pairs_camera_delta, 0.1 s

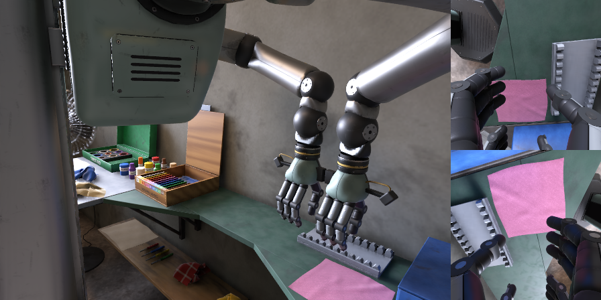R 262 183 636, -1 97 25, -81 14 -56, 57, tips 0 -38 145, 23 37 147, 0 37 147, -23 37 146. L 193 160 728, -2 97 24, 82 -12 56, 57, tips 0 38 145, 23 -37 147, 0 -37 147, -23 -37 147. Base. Camera 454, 2 -97 -24

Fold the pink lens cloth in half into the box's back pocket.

R: position x=+18 y=+21 z=-30 rotation rx=-0.3 ry=-3.6 rz=-0.2 grip=+1 thumb thumb_x=+0 thumb_y=+0 thumb_z=+0 index index_x=+0 index_y=+1 index_z=+0 middle middle_x=+0 middle_y=+1 middle_z=+0 ring ring_x=+0 ring_y=+0 ring_z=+0 | L: position x=+11 y=+22 z=-34 rotation rx=-0.3 ry=-3.6 rz=-0.2 grip=+1 thumb thumb_x=+0 thumb_y=+1 thumb_z=+0 index index_x=+0 index_y=+0 index_z=+0 middle middle_x=+0 middle_y=+0 middle_z=+0 ring ring_x=+0 ring_y=+0 ring_z=+0 | base forward=+0 left=+0 turn_left=+0.0
